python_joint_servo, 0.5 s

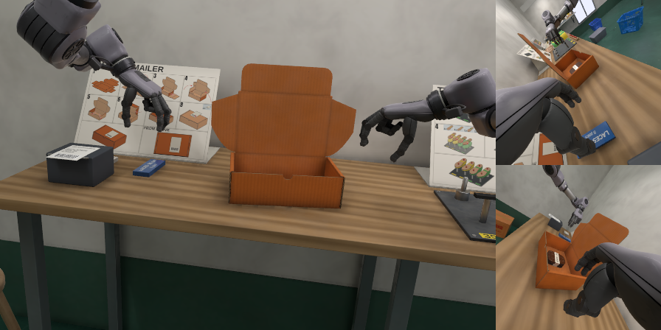R joints -14 27 99 -97 67 98, 344 -178 145, 11 32 -94, 32 89 34, 58, tips 15 10 124, 24 83 125, 5 83 125, -11 40 66, -27 38 59. L joints 9 42 67 -103 93 72, 400 405 136, 0 0 -100, 1 100 0, 74, tips 15 -2 124, 25 -92 126, 5 -91 125, -11 -40 66, -27 -38 59. Torso joints 602. Base. Camera -625 -18 371, 95 14 -29, 16 -99 6
right.servo_j([-0.243, 0.478, 1.728, -1.693, 1.169, 1.717])
right.gripper.move(0.058)
right.move_thumb(0.015, 0.010, 0.124)
right.move_index(0.024, 0.083, 0.125)
right.move_middle(0.005, 0.083, 0.125)
right.move_ring(-0.011, 0.040, 0.066)
right.move_little(-0.027, 0.038, 0.059)
left.servo_j([0.166, 0.741, 1.168, -1.790, 1.629, 1.265])
left.gripper.move(0.074)
left.move_thumb(0.015, -0.002, 0.124)
left.move_index(0.025, -0.092, 0.126)
left.move_middle(0.005, -0.091, 0.125)
left.move_ring(-0.011, -0.040, 0.066)
left.move_little(-0.027, -0.038, 0.059)
torso.move(0.602)
base.move(0.000, 0.000, 0.000)

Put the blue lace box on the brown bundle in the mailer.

right.servo_j([-0.244, 0.477, 1.729, -1.694, 1.170, 1.718])
right.gripper.move(0.057)
right.move_index(0.024, 0.082, 0.125)
left.servo_j([0.378, 0.594, 0.763, -1.993, 1.577, 1.031])
left.move_index(0.024, -0.091, 0.126)
left.move_little(-0.027, -0.038, 0.060)
